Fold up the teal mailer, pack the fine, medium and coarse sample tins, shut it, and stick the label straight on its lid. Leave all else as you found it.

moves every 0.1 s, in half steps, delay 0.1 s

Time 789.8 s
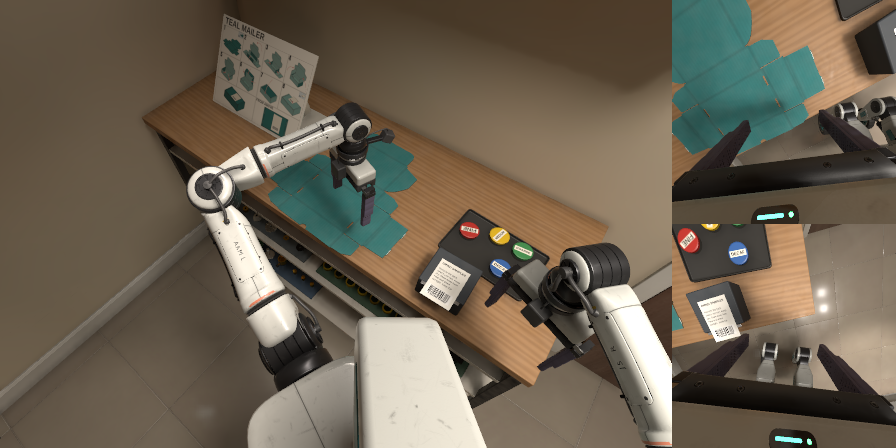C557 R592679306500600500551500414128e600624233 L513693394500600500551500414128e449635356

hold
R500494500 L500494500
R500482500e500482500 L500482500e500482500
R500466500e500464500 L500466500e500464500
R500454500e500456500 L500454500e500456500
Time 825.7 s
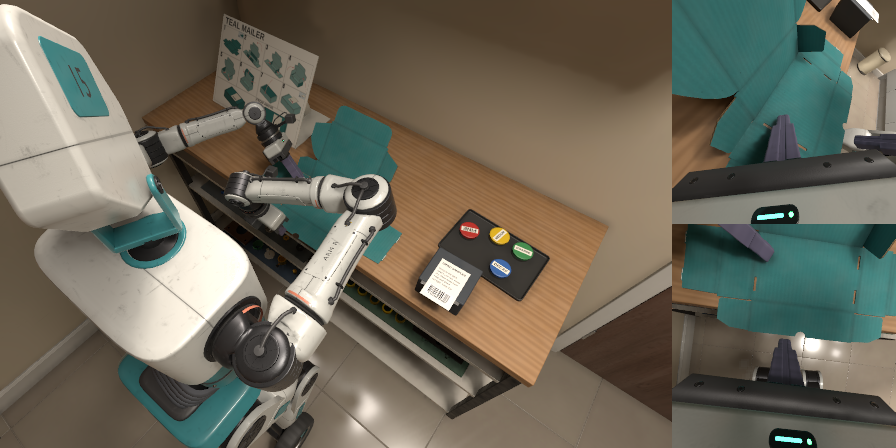C557 R464720390517596522579500439000e521636351 L480723430552575459498454411000e378674425

hold
R504528498500498500500
R508554495500496500500
R512552503500496500500
R513534511
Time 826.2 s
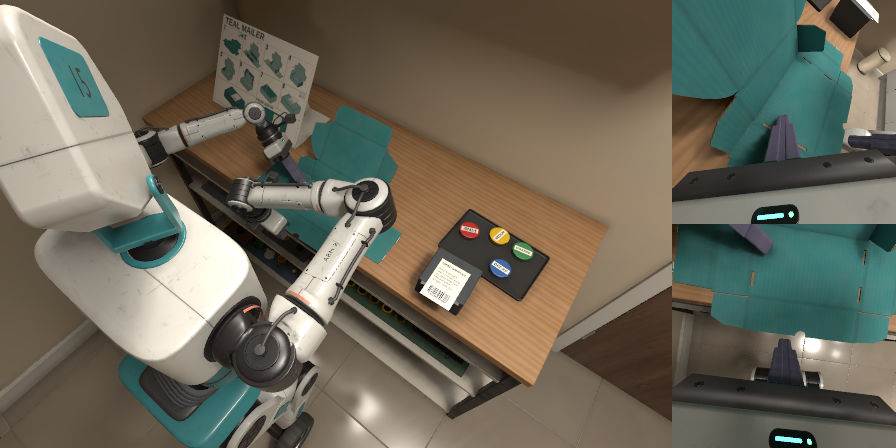C557 R465727389517596522580500440000e522640351 L480723430552575459498454411000e378674425

R513514517
R513498517
R511480515
R511464515500500500500
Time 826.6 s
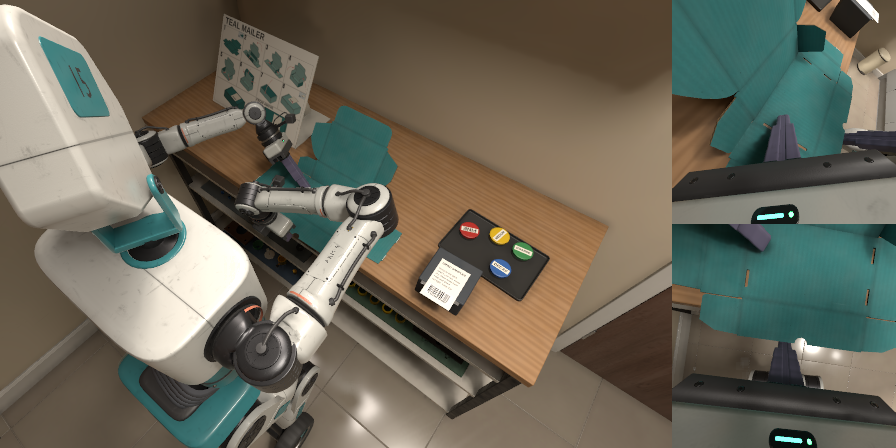C557 R467729391516596522581500441000e523641350 L480723430552575459498454411000e378674425

R516456523e506470494 L500536496
R520452531e507466491
R527454540e511472489
R531462546e507478491
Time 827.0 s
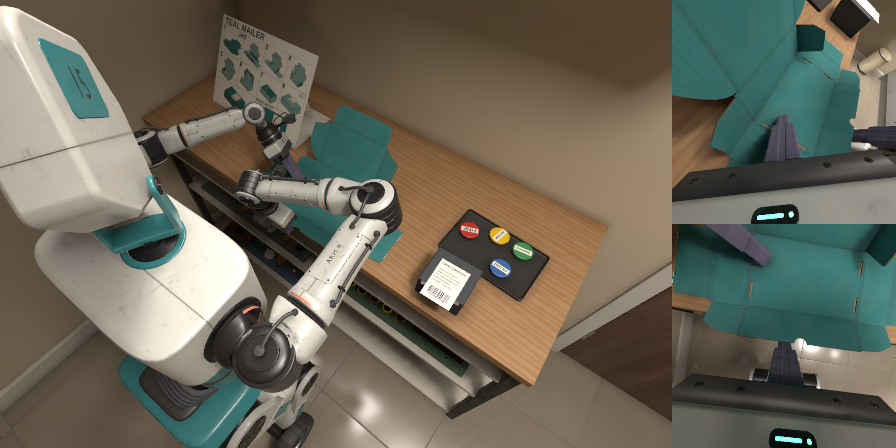C557 R469720394516596521581500441000e525635349 L480723430552575460498454411000e378675425

R533474546
R535484548
R535498546
R533508544
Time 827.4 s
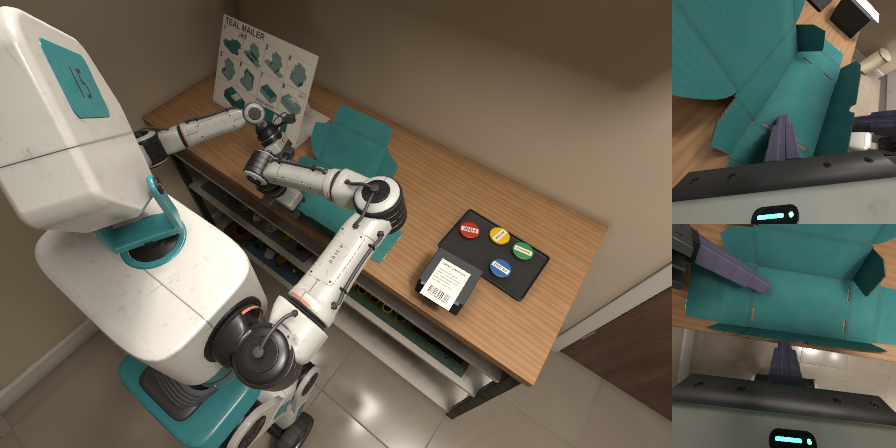C557 R476715403516596522581500441000e526634348 L480723430552575460498454411000e378675425

R531518540
R526524534
R520526525
R513520515
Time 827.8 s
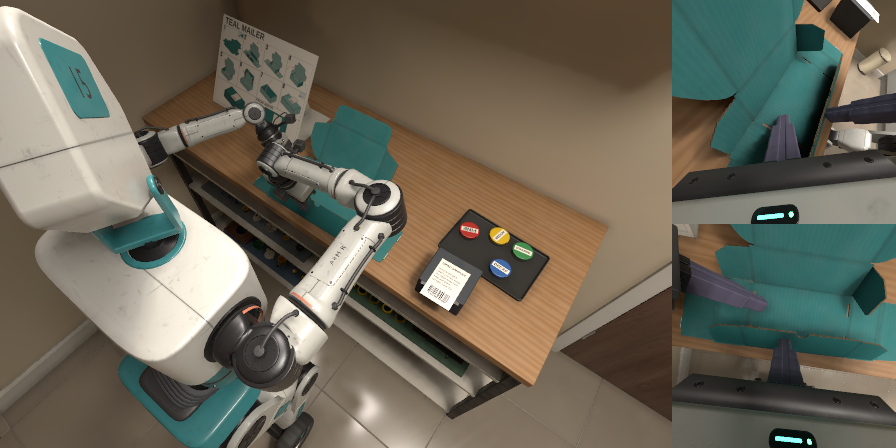C557 R480718410516596522581500441000e526637348 L480723430552575460498454411000e378675425

R495494492501500508500
R479470463501498516500e534482472
R472470436499498522500e545484461
R477484421499498522500
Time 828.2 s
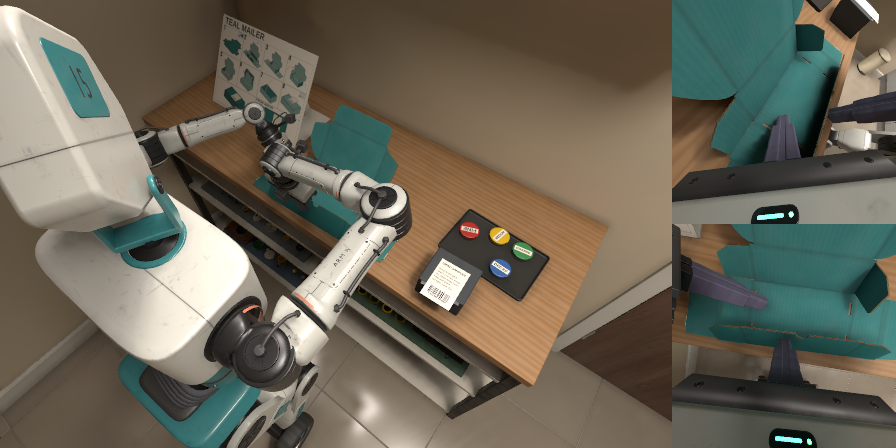C557 R477714404508597523581507442000e532635343 L480723430552575459498454411000e378675425

R507502423499498522500
R541510431499498522500
R564514440498498522500
R571514447497496520500e566520387
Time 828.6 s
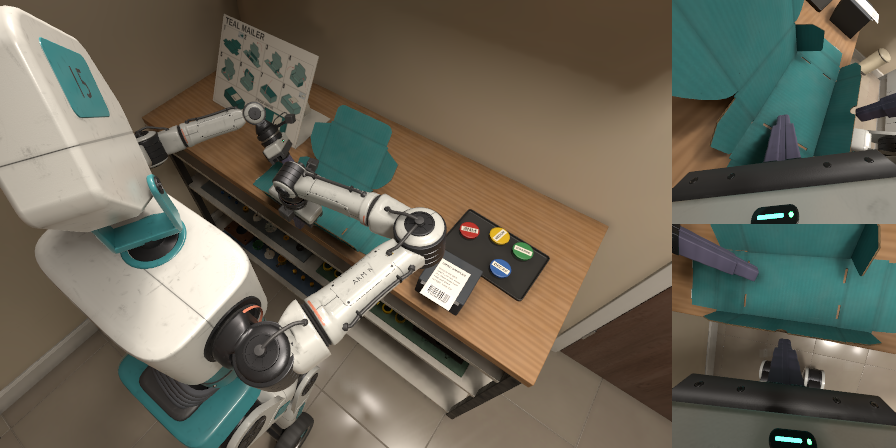C557 R482714388492597523580521443000e549639324 L480723430552575459498454411000e378675425

R573514449497496520500e554518384 Le500504498
R573512451499498520500e540522385
R573514449499498520500e530522384
R569516451497498518500e519520394
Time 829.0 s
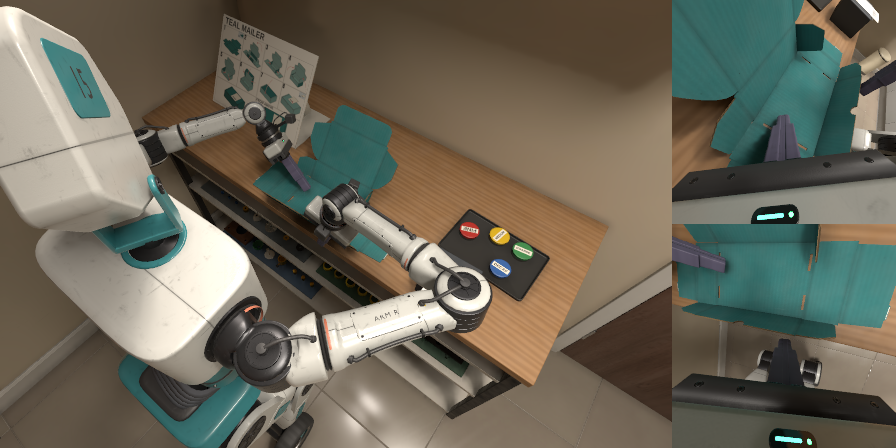C557 R497717376476594523577533445000e558644298 L480723430552575460498454411000e377674425

R544508473499500510500
hold
hold
hold
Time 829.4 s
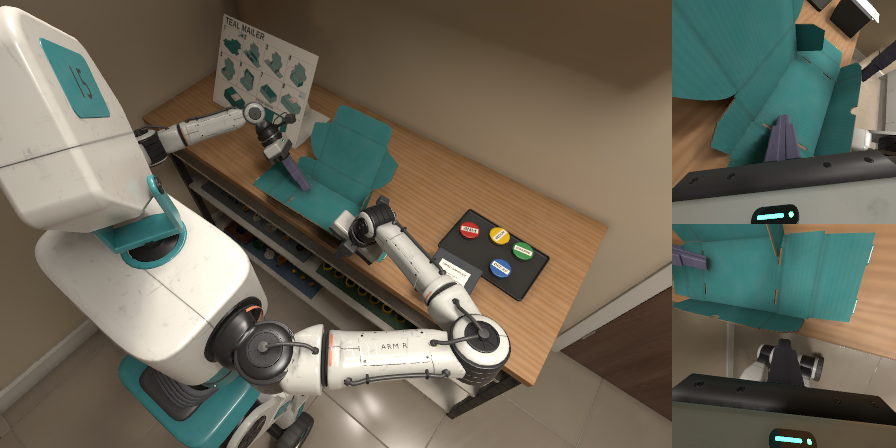C557 R505718371470593523574538445000e559645290 L480723430552575459498454411000e377674425

R532512534500498502500
R557518566502496504500
R549510569502496506500
R530498560504500506500
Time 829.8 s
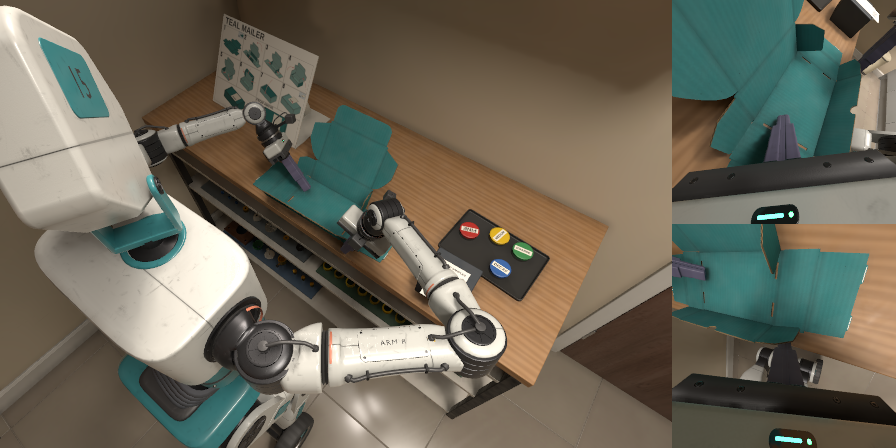C557 R512720379467592523575540447000e559647295 L480723430552575460498454411000e377674425

R508494560506502506500
R488492561506500506500e493502539
R475498552507500508500e492502535
R469502540507500508500
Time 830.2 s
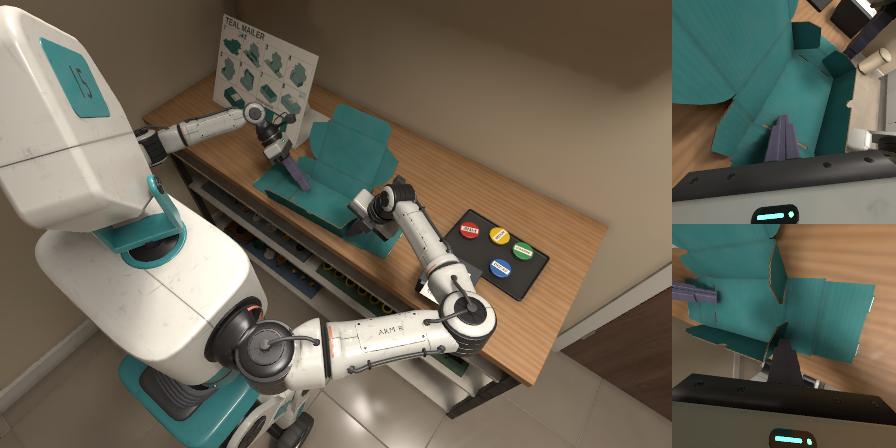C557 R512718391463589526573545449000e557648303 L480723430552575460498454411000e378674425

R460506525504502506500
R453510515504502506500
R454514503504500506500
R462516499504500506500 L498532496
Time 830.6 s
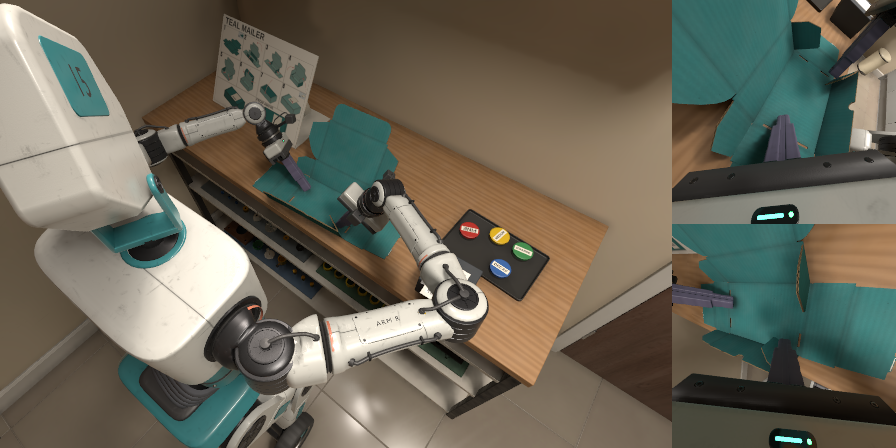C557 R503719396459586530570551450000e556651307 L480723430552575460498454411000e378674425

R477506520504500500500 L498518496
R491498545501500492500 L494498496500498506500
R496498558501500490500 L480466497499486512500
R492500557503500490500e480484554 L464436498495474518500
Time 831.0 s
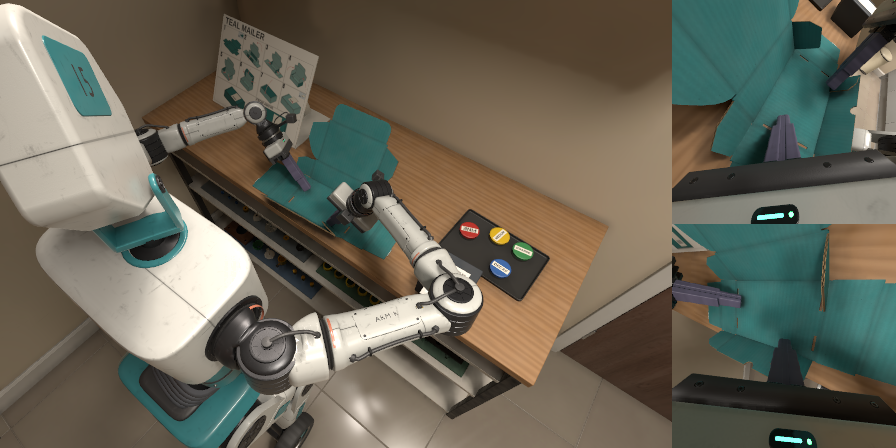C557 R498720402461586531572550452000e553651314 L479722430550577460501453411000e376672426

R488506553505502488500e477488552 L446426496493470520500
R489510551503502488500e475498548 L429438491493470520500
R492508531e484498529 L425452481493470520500
R497504510502500498500 L428466469493470520500
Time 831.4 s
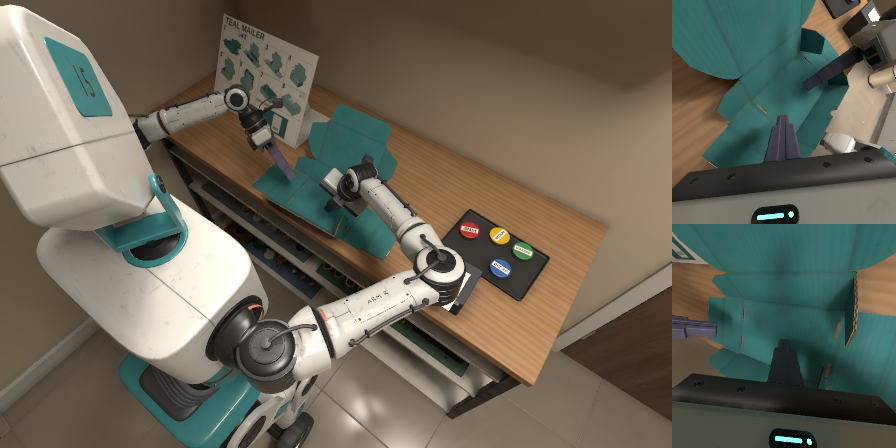C557 R496721413468589533575545452000e549649324 L466707429546583469529453417000e362663426

L431486453493470520500
R502502500 L434508440491470521500
R500512500 L438524438491470521500
R500522500 L448536445491468521500
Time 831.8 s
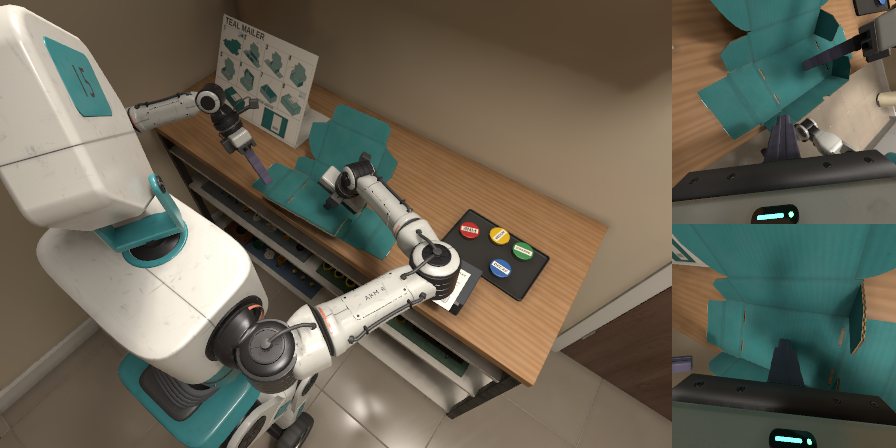C557 R496722414468589534575545453000e549649324 L451705418540588475554455429000e349659422

R500526498 L468560466492468523500
R502528500 L487574487493472520500
R502528500 L498552498495484512500
hold
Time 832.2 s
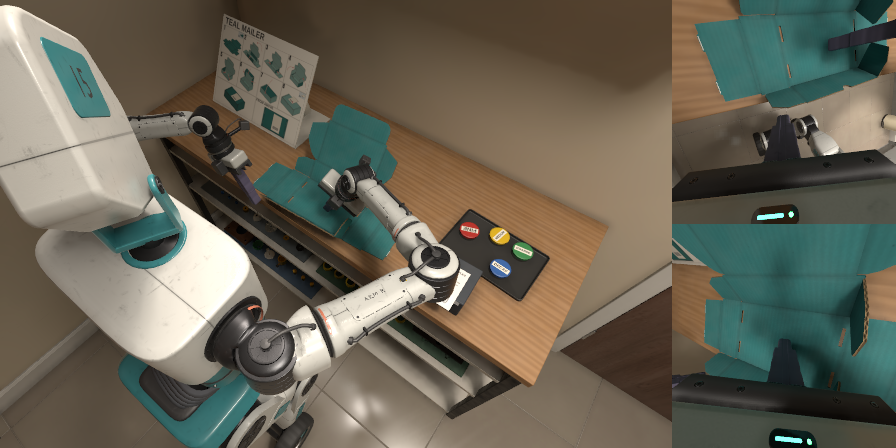C557 R496724414468588535575546453000e549651324 L444718411531593478575462445000e349662421

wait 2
L502502502
L502502502
L502502504
hold
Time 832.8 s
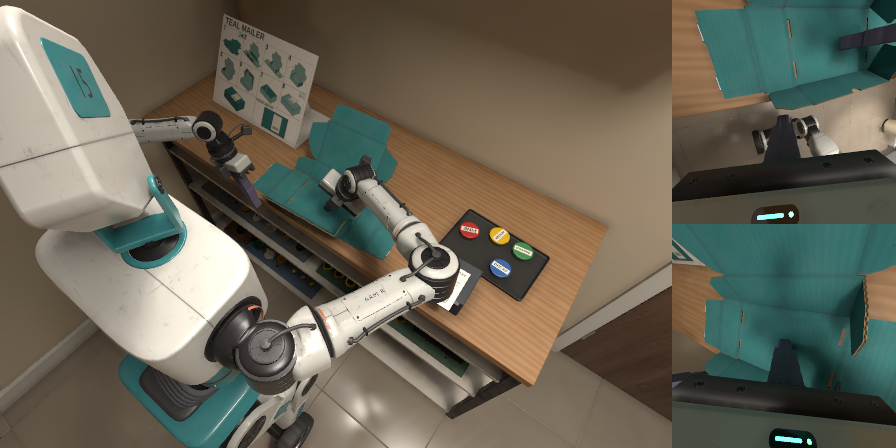C557 R496724414467588534575546453000e549651324 L445719411531593478575462446000e349662421

L502502504
hold
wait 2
L529508538498496498500
L555512570498492496500
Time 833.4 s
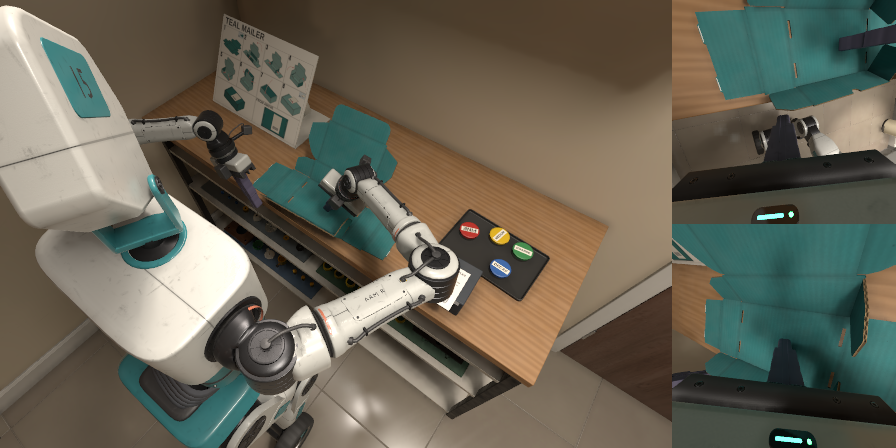C557 R496724414467588534575546453000e549651324 L445719412531592478575462446000e351663422

L557506566496494494500
L549496547496498494500e539502513
L552492529495500492500
L561494512497500492500
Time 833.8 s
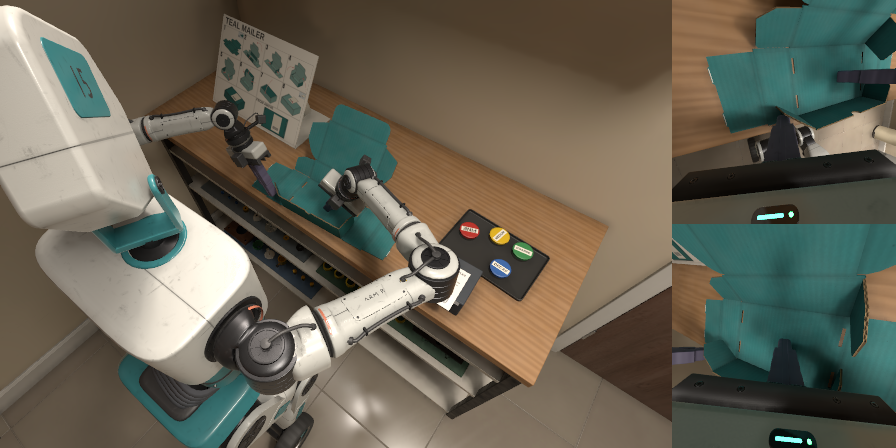C557 R496724414467588534575546453000e549651324 L457719425535590476575457450000e361665425

L556498496497498492500
L547502485495498492500
L538506471495500492500
L530510464495500492500
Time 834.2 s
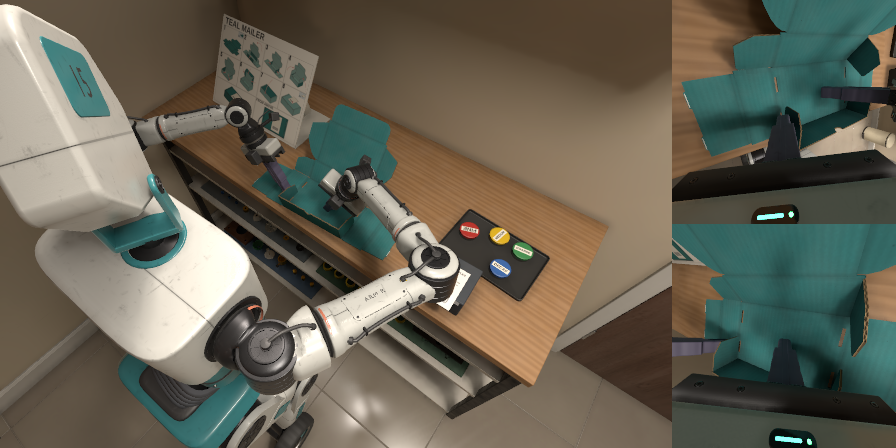C557 R496724414467588534575546453000e549651324 L468718423541587473573451452000e368668426

L519514459496500494500
L512510465498500494500
L522480497502500496500
L532444534506498498500
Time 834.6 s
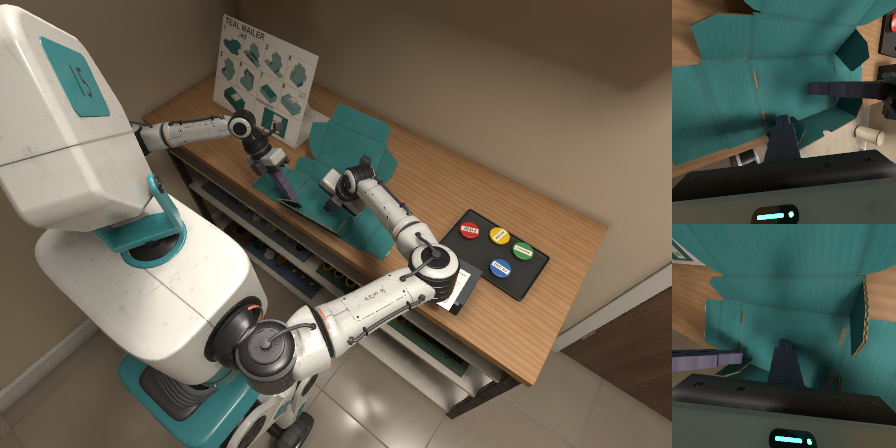C557 R496724414467588534575546453000e549651324 L472720415545585472571447453000e369669425

L524426553508500499500
L502430560510500499500
L481454573510500499500
L468482586508500499500e478474503
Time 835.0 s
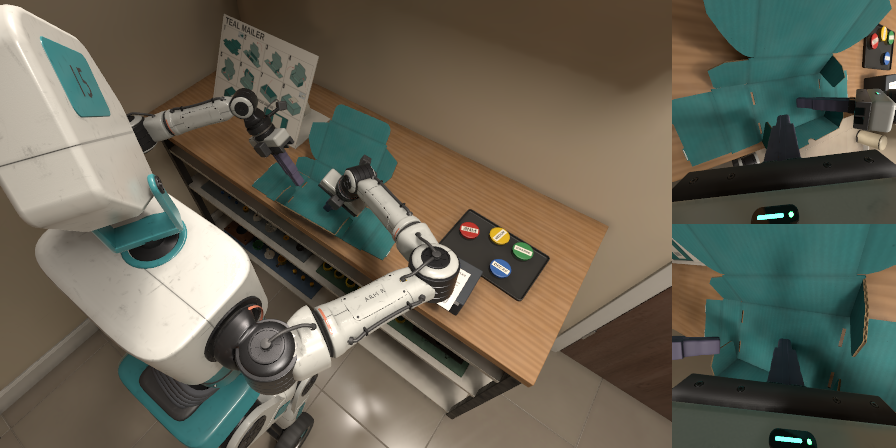C557 R496724414467588534575546453000e549651324 L475704426546586478570450449000e372663428

L462498593508500499500e478480501
L468502592510498499500
L492510593
L520518591504500502500
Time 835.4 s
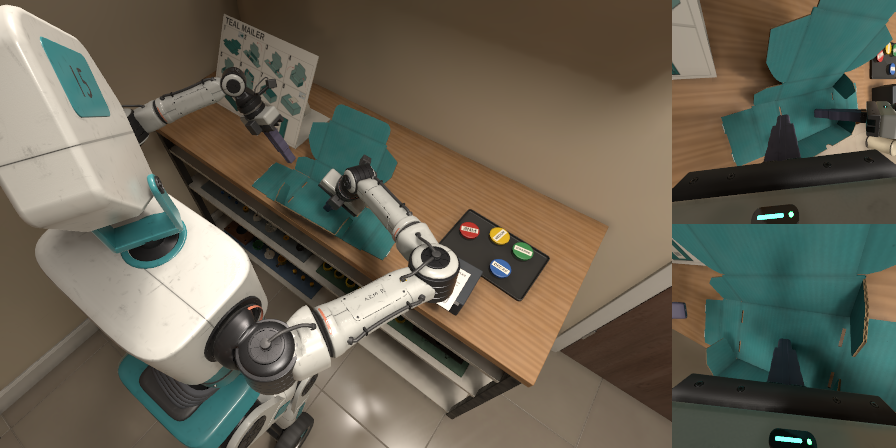C557 R496724414467588534575546453000e549651324 L468703446546587484570453447000e371660428

L540528583
L547540571500500498500
L543562537489500491500
L530576506483502483500
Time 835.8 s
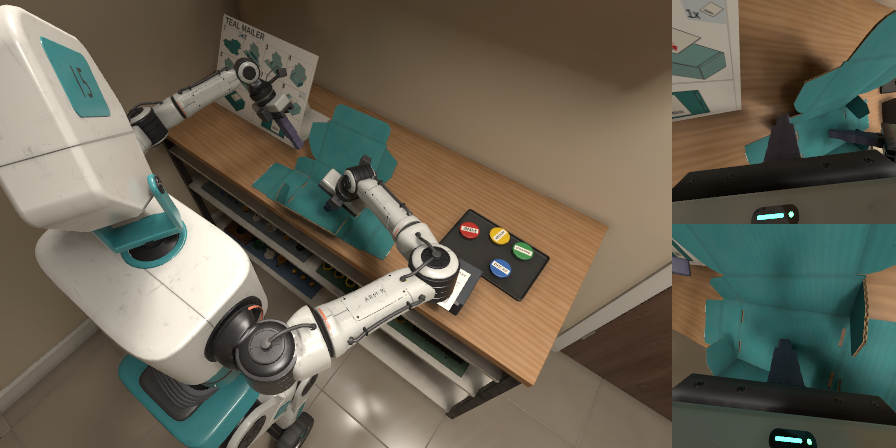C557 R496724414467588534575546453000e549651324 L476710463547586482569451446000e387662429

L516554495489500487500
L506520500
L504504502500500500500
hold
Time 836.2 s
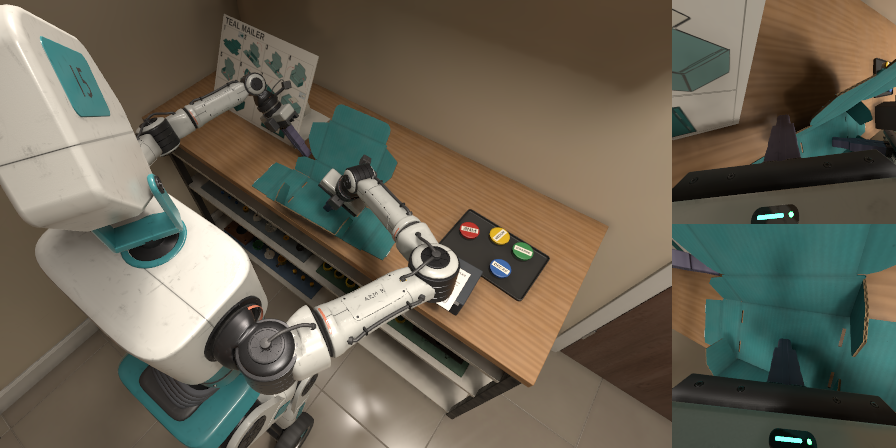C557 R496724414467588534575546453000e549651324 L479718462553581476565443450000e388666428

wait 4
L500504502
hold
hold
L500502502
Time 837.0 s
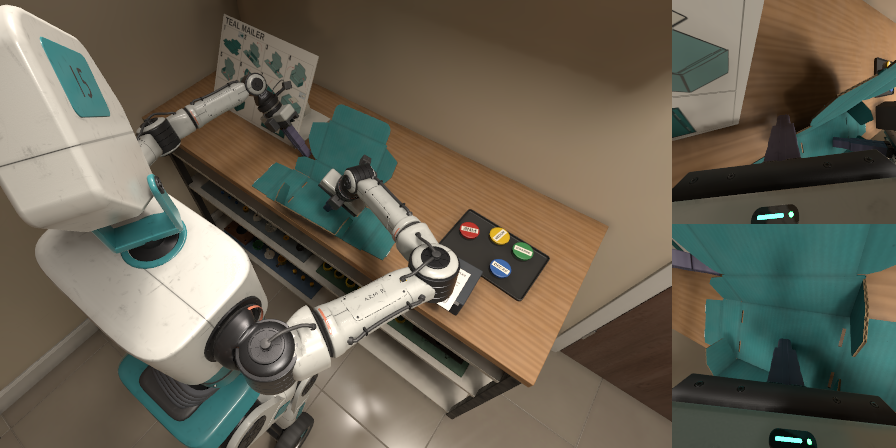C557 R496724414467588534575546453000e549651324 L479719462553581476565443450000e388666428

hold
L489504485
L467506450500500498500
L455504431502500496500e397514491
L463502432502500496500
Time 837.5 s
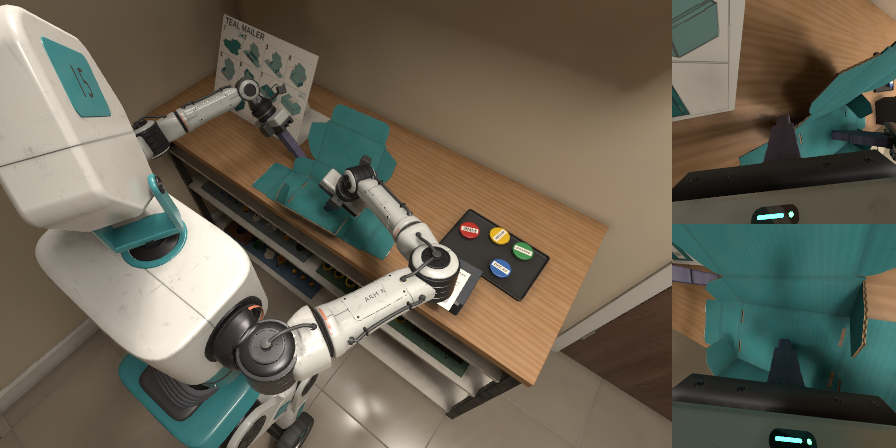C557 R496724414467588534575546453000e549651324 L473719453554581477564443449000e374669426

L484500439499502492500
L506498441497504486500
L522500446495504484500
L533502458493504484500
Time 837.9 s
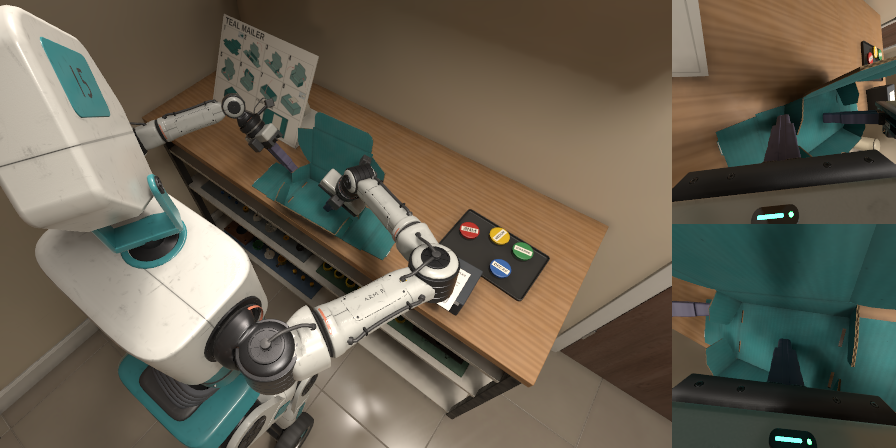C557 R496724414467588534575546453000e549651324 L473718440561576476558437449000e364672423

L542506473495504484500
L549510485497502488500
L548512495499502492500
L542514503502502496500
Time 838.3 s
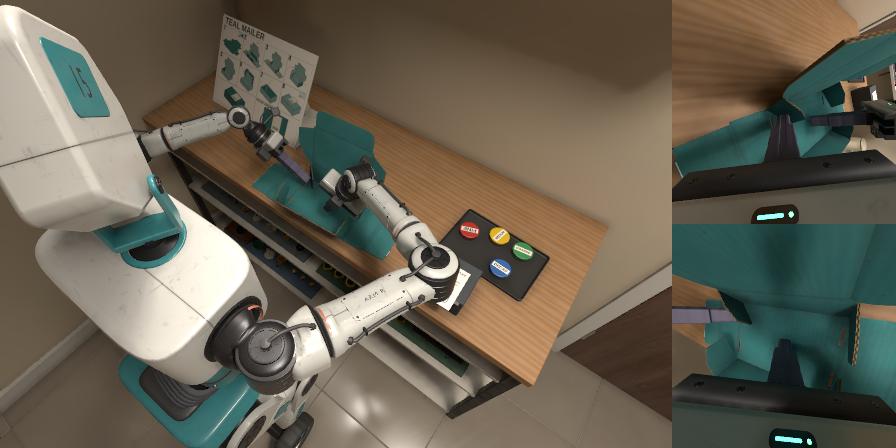C557 R496724414467588534575546453000e549651324 L482719435567569473551431449000e368676423

L528502498504500502500
L504470474507498514500
L483442457510496523500
L468428466510496527500e499440522
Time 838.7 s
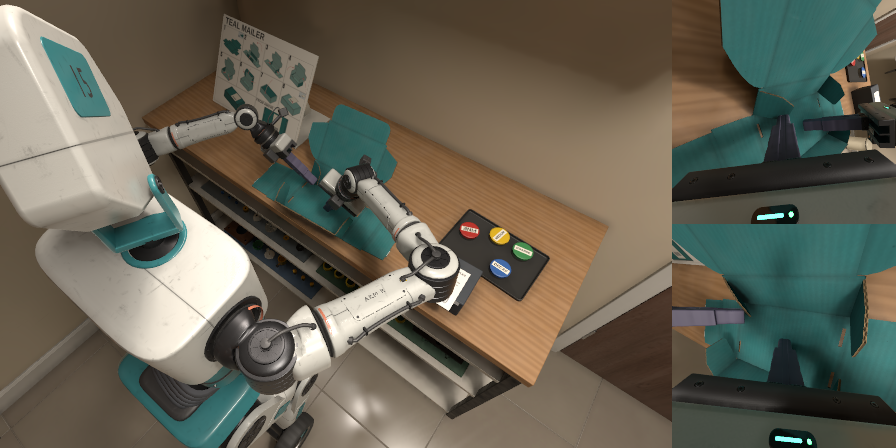C557 R496724414467588534575546453000e549651324 L484713430561576478557438446000e371672425

L455434487508496530500e501440520
L437458516508496532500e499448514
L424480537508498532500e491460509
L419494550506498530500e486468505
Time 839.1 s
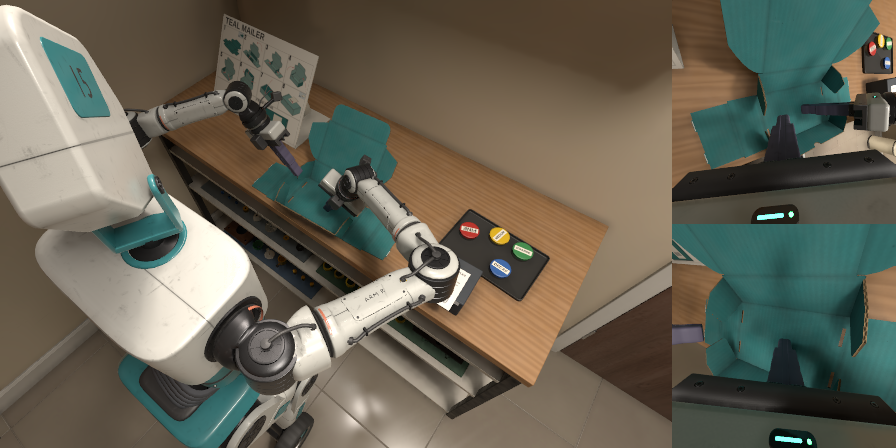C557 R496724414467588534575546453000e549651324 L471703432543589486571457444000e370660428

L417502554506498528500e482476501
L419506554508498528500e484476501
L421514551510496529500
L427534547510496531500
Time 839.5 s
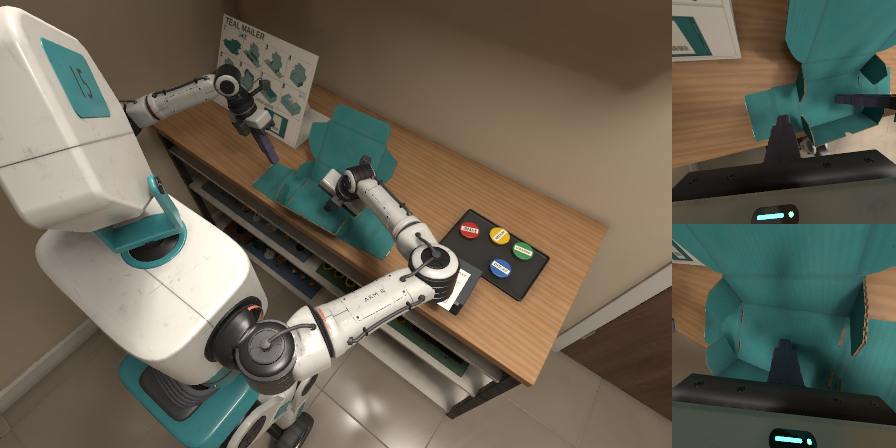C557 R496724414467588534575546453000e549651324 L452703443523597493579477444000e366655428

L437556542508496532500
L448572536508498530500
L462568527508498526500
L483540515505498514500
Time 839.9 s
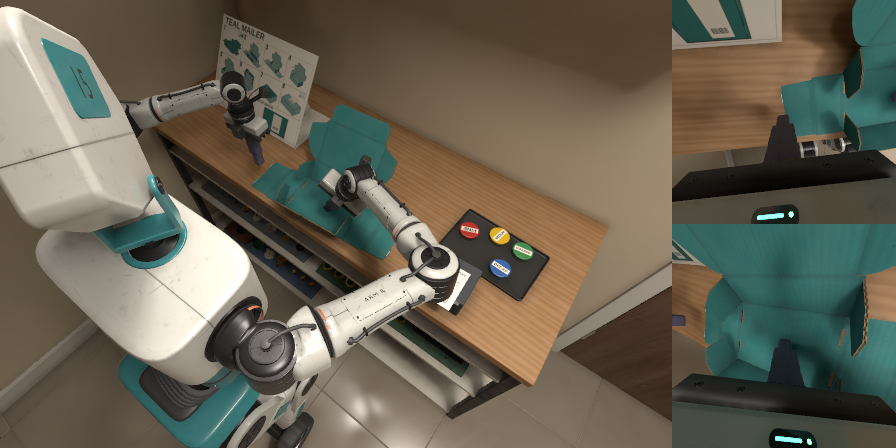C557 R496724414467588534575546453000e549651324 L440717450502600499583498445000e368657428

L498512506
hold
hold
hold
L502526500
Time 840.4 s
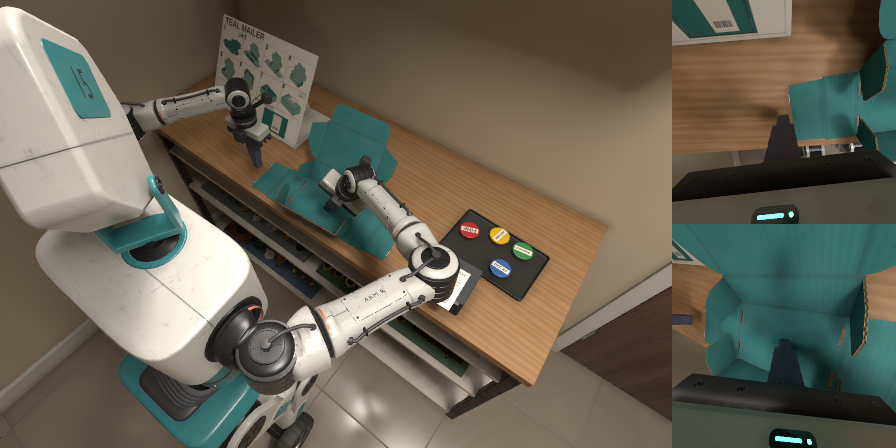C557 R496724414467588534575546453000e549651324 L440718451500600500584500445000e368657428

L502546500
L504542500
L506524500
L512510495
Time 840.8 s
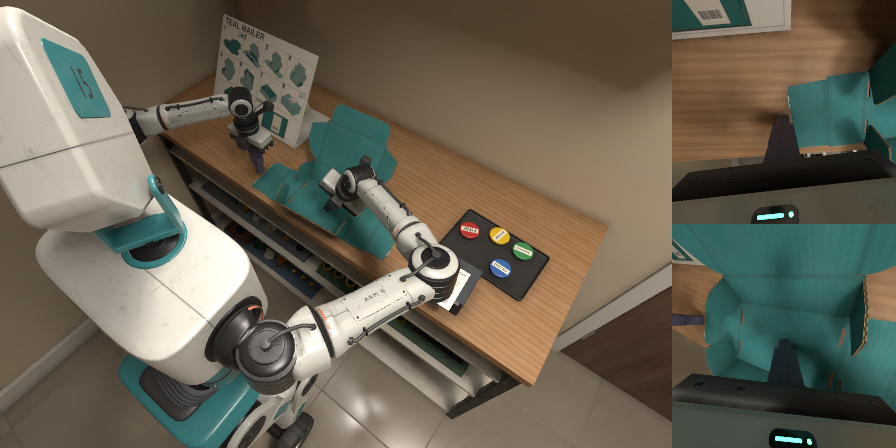C557 R496724414467588534575546453000e549651324 L440725450500600500584500445000e369661428

L515502491
L514496493
L512488493
L512480493
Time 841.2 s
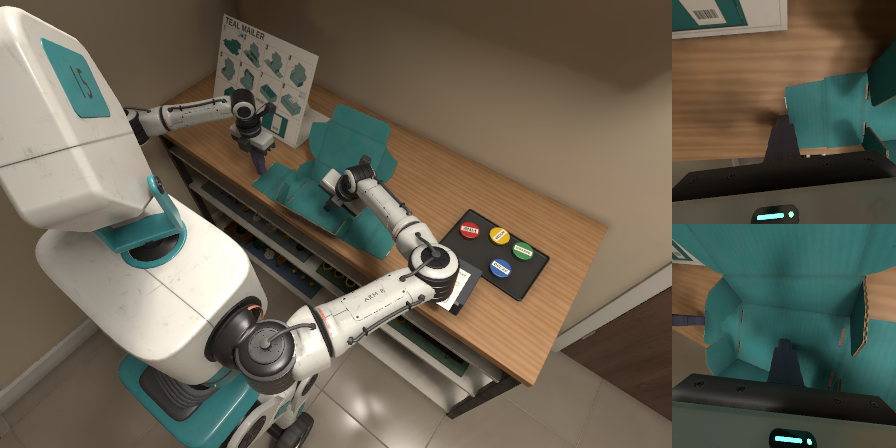C557 R496724414468588534575546453000e549651324 L441724450499600501584501446000e370660428

L512476493
L515474491
L519472489e508486503
L523474486e514484505
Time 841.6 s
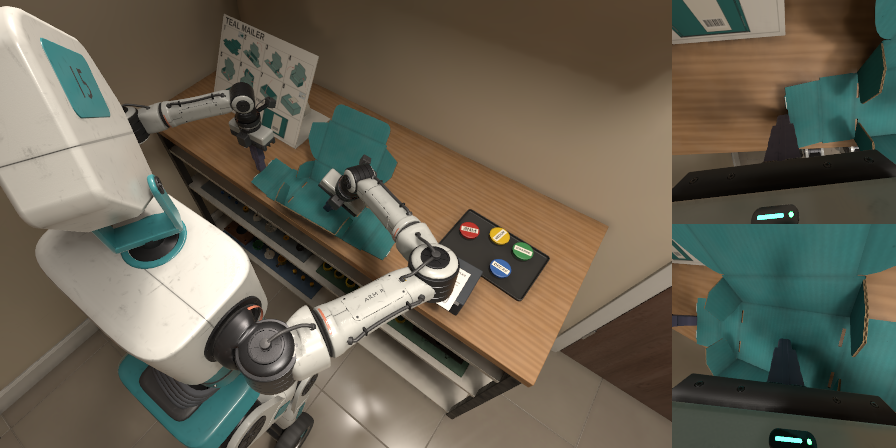C557 R496724414468588534575546453000e549651324 L443718449499600501584501446000e371658429

L527478484
L535484478
L542490473
L548502469
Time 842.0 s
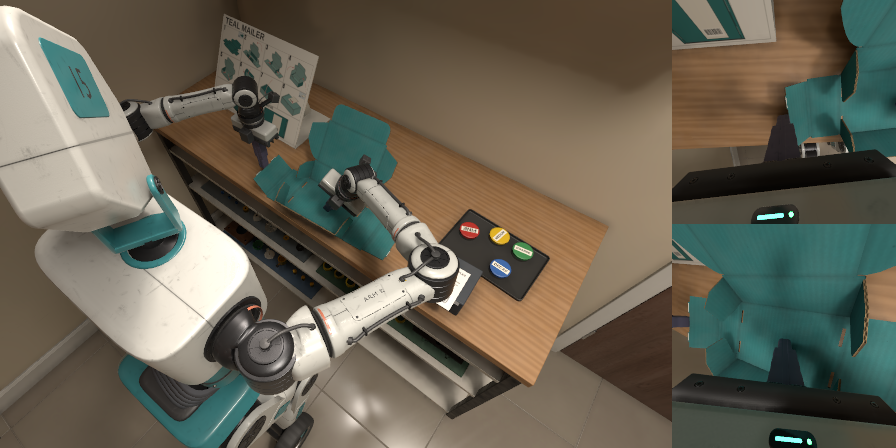C557 R496724414468588534575546453000e549651324 L448713445500600501584501446000e376656430

L542516475
L504520500496500494500
R502524498 L468526524493500488500
R500508500 L450530535491500485500
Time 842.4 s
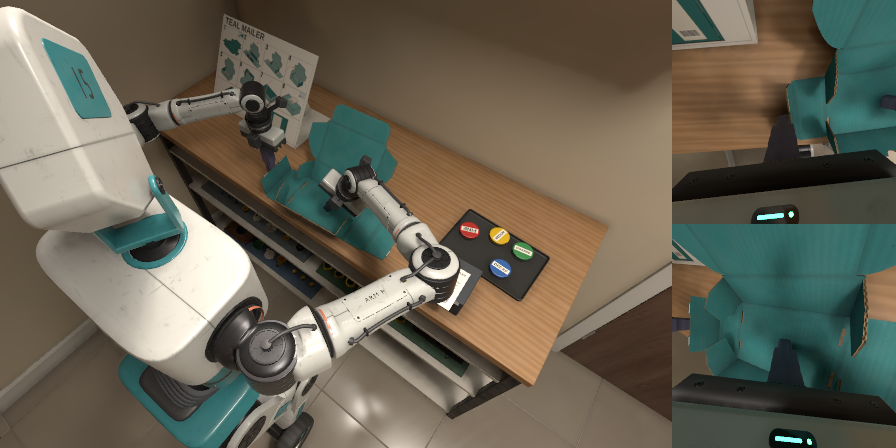C557 R496724414467588535575546453000e549651324 L449717444504600498584496445000e374658429

R502490498498498498500 L456532531491500487500
R504474498502486494500 L475520518493500492500
R506466498505472490500 L492504505
R508466495507466489500
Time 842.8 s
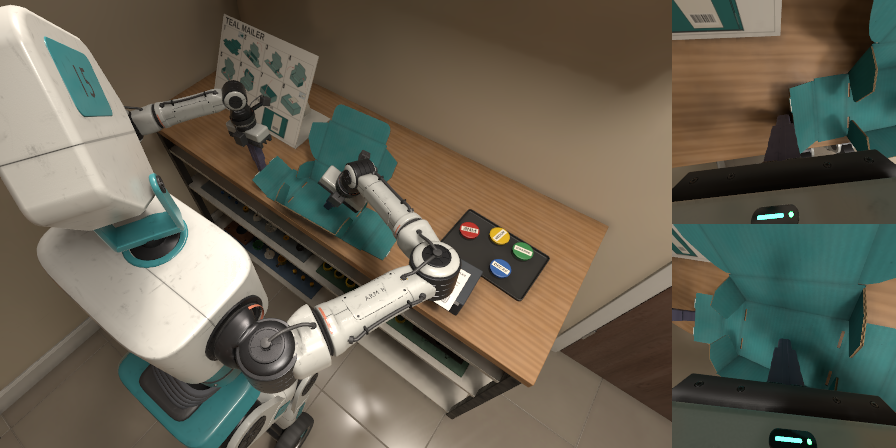C557 R496719413468589532582543462000e549649324 L443721449511599493583487446000e365660427

R512468493507464489500
R514470493505464488500
R514470493505466488500e500478502
R513472491505466490500
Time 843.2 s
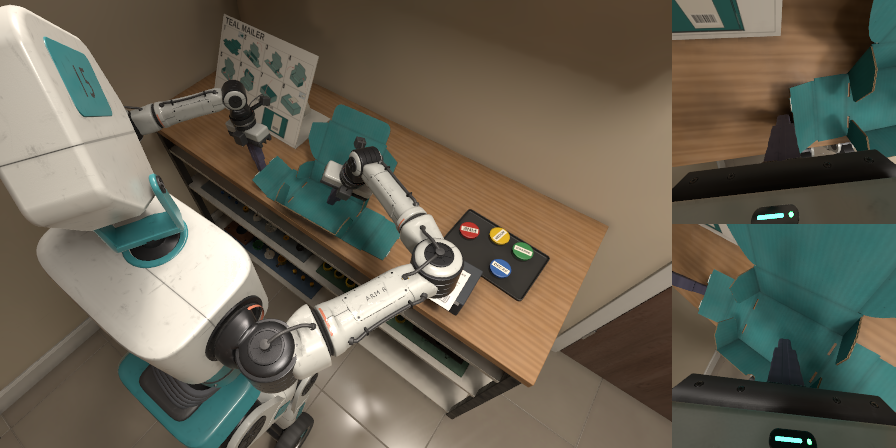C557 R499712412468591527592537488000e549645324 L443721449510599493583488446000e366660427

R517474489505466490500
R517474491505464490500
R515472491507464489500
R515472491507466489500
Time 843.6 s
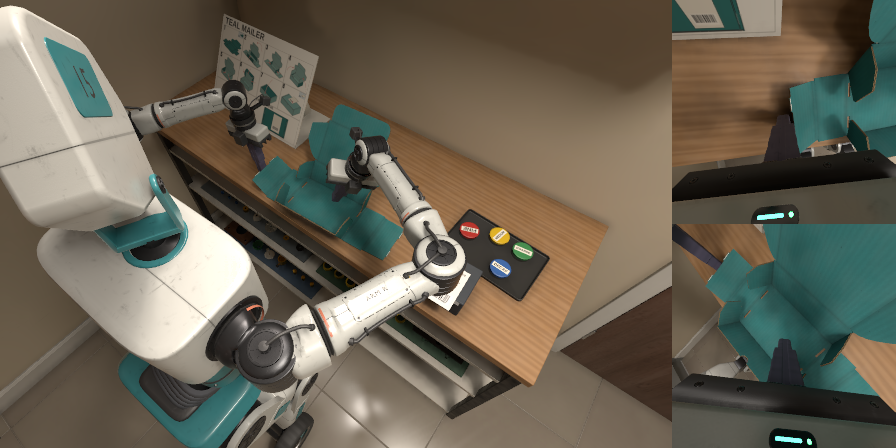C557 R503706410468592523594529515000e549643323 L443721449510599493583488446000e366660427

R517476489505466488540
R519480489505466488540
R521484487505466490540e502486496
R525488486505466490540
